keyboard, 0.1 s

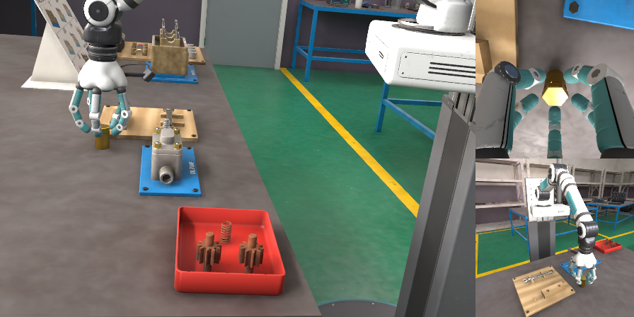R -263 391 1180, 0 100 0, -61 0 -79, 48, tips 0 -32 147, 30 -9 147, 19 26 146, -19 26 146, -30 -9 146. Camera 441, 3 35 94, 100 -9 0

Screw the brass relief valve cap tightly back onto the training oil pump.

> x1 thumb 0 2 0 index -2 1 0 middle -1 -1 0 ring 1 -2 0 little 2 0 0
